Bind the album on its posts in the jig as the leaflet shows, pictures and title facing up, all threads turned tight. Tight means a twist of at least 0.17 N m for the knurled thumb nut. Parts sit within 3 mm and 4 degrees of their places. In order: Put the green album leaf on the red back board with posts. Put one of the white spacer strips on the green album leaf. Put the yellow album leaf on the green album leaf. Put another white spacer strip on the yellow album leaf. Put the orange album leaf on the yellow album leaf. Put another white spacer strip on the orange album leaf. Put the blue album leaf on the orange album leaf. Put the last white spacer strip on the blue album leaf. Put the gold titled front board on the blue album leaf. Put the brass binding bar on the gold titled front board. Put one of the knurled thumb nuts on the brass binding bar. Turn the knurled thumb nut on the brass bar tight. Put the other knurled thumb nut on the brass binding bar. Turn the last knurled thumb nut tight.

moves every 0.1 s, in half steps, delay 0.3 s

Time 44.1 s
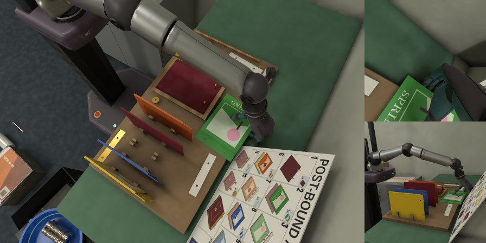C570 R556671306480597514580525445066t496479616i521560626m504560625r488560622l472589609e467586350

R493458505
R491452504501500503500i500498499r499499499
R490448506i499498499r500499500
R486446509503500504500
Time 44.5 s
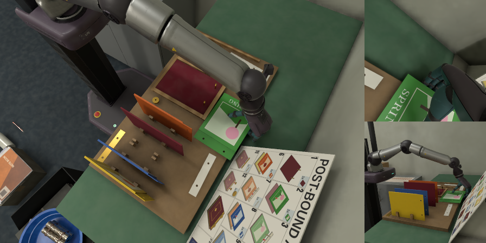C570 R554669308479597515580526445066t496479616i521560626m504559625r488560622l472589609e466581350

R483444511e483466498
R480446512
R476450514504500502500i501501500
R483462511i502501501
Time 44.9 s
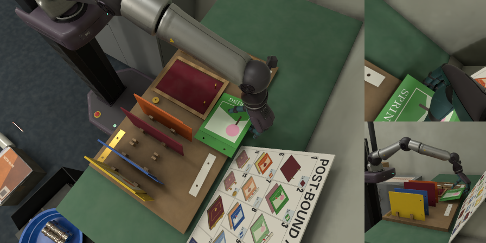C570 R553661309477596515579527446065t496479616i520559625m504559625r488560622l472589609e465576351

R489478508502500501500i502502501
Ri500500501r500501500
Ri499499500r500501499
hold
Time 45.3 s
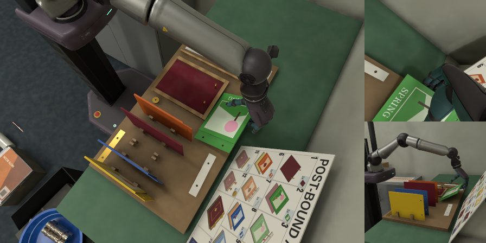C570 R550653311476596517579529446066t496479616i521560625m504559625r488560622l472589609e461569351

hold
R486488509r500499500
R474478518501498503500
R460470524
R452472526503498504500
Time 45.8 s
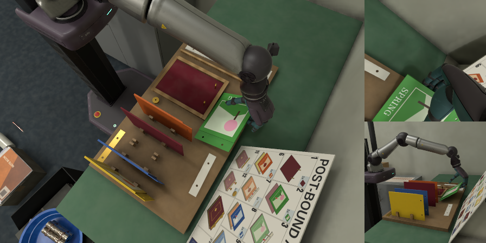C570 R549652311476596517579529446066t496479616i521559626m504559625r488561621l472589609e461568351

R446476528504500505500
R444482531504500505500
R443486530504500505500r500499501
R446492528503500504500
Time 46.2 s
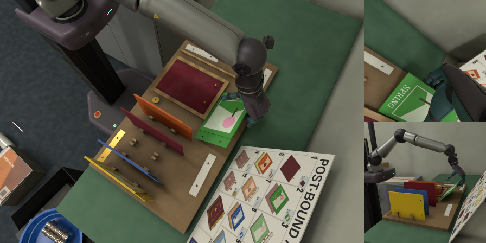C570 R544648314475595517579530447066t496479616i521559626m504559625r488560621l472589609e457561352

R460494519503500504500
Rr500500499
hold
hold
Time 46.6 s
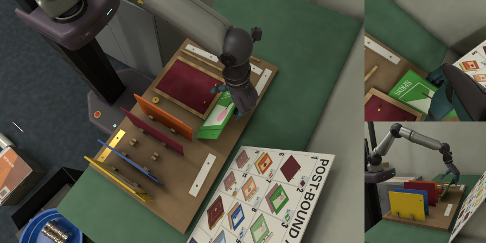C570 R535646319473594519578533447066t496479616i521559626m504560625r488560622l472589609e451552354

hold
R497500501494498503500t518510507i500503499m500502500r500503500l500496500
R496502503487494507500t519516509l500489500
R498502504481492510500i500502500l500490500
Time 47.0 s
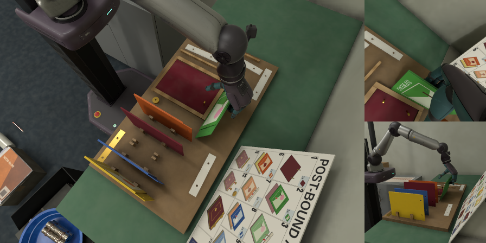C570 R533646320472594520578535448066t496479616i521559626m504560625r488560621l472589609e450551354

R498502504481490510500t505509502l500490500
R496502503481492510500t501505500l500489500
R496502503481492510500t500509500l500489500
R496502503478492511500t500513500l500496500
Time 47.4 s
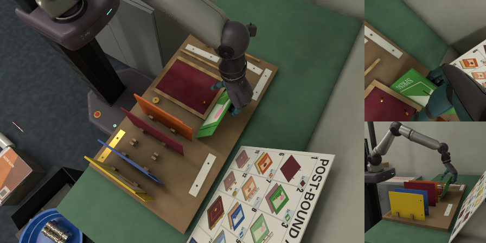C570 R533646320467594513578534448053t514493624i521562625m504562625r488563621l472578609e451550356

R496502503478490511500t500513500l500495500
R497502505480490512500t500514500
R496502503481490510500t500516500
R496502503481492510500t500516500
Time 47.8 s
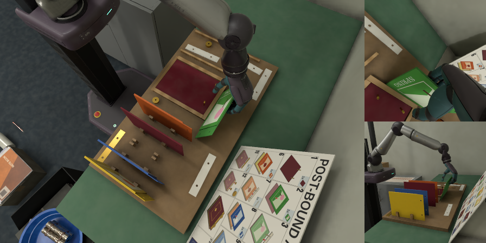C570 R532647320462592500579533448041t515506624i521562625m504562625r488563621l472568610e455550361

R496502503481492510500t500515500
R496502503478492511500t500503499i500498499
R496504503478490511500t500505499i500496499m500498500
R496504503480490512500t501508497i500494498m500497499
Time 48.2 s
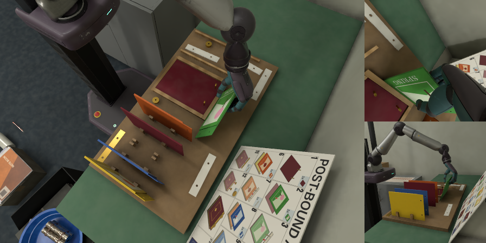C570 R532647320456589488579532448023t515524624i521562625m504562625r488563621l472564610e458549366

R496504503481490510500t501510498
R495504502481492510500
R496504503481492510500
R496502503485494508500i499494500m501495500r500492501l500495500
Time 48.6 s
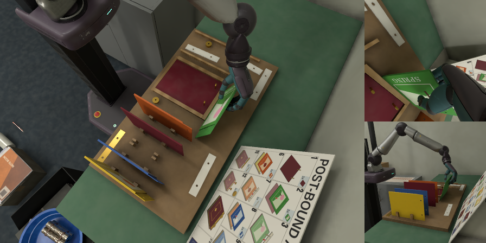C570 R532648320452584476580531449010t516533623i521557624m504559624r488563621l472564610e461550371

Rr500489500l500489500
Rm500496500r500489500
Rt500500501i500497500m500497500r500493499l501492499
Rt500499500i501499500r500496500
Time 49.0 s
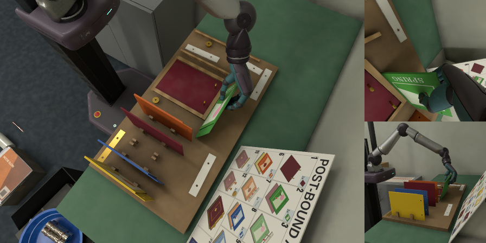C570 R531648320449579466580530449004t516537622i521554624m504556624r488559622l472561610e463551376

Rt500499500i501499500r500499500l500497500
Rt500504499i500497500m500499500r500499500l500498500
R496498498t501510497i499496499m500498499
hold
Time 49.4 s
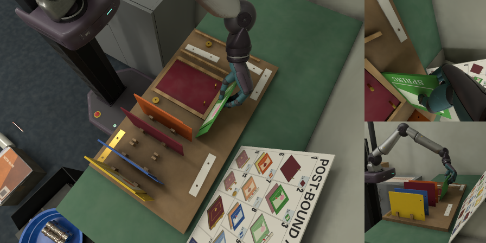C570 R531648320448578465581530449004t516534623i521552625m504553624r487550622l472551609e464551377

Rt501510497i500495498m500497499l500499500
Rm500497500r500498499
Ri500494498
R498490499
R503478499t501511497i499494498m500497499
R507466499i499493498
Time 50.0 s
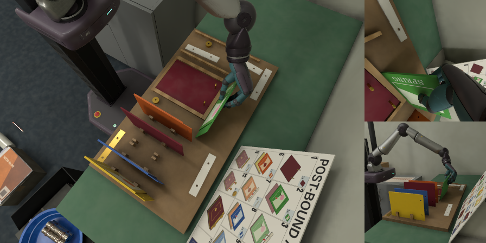C570 R531648320448578465581530449001t516535623i521551625m504551625r487550622l472549609e464551376

R509458500
R510456499
R510454499
R507462499i499491497m500496499
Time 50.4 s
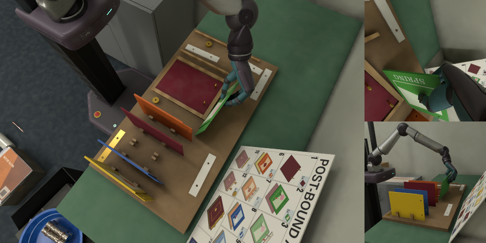C570 R532645320448578465581530449001t516536623i521552626m504551625r487550622l472549609e463550376

hold
hold
Rt500511497m500497498r501498499
R498496499
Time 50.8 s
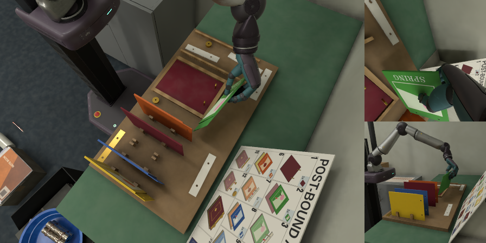C570 R534638320449578465581530449000t516536623i520552626m504551626r487550622l472549609e462549377

hold
R499496502501498503500r499500500
R507490520501486514500
R515480540498472529500
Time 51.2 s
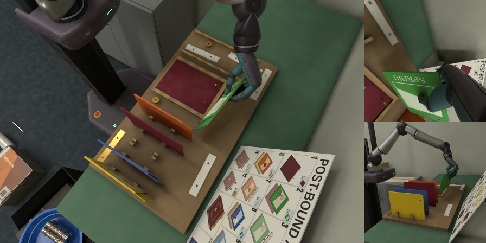C570 R534638320448578465581530449000t516535624i520551626m504550625r488549621l472549609e462549377

R510474558499458540500
R493472567498452546500
R471476566499450549500e493484517
R452480563499450549500
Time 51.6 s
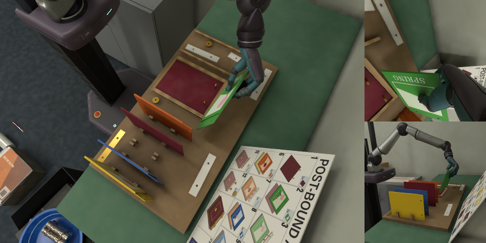C570 R536636324445573460582538456000t516535624i520551626m503550625r487549622l472549609e463549377

R439484558499450549500
R434488555499450549500
R430490553499450549500
R427490551499450549500
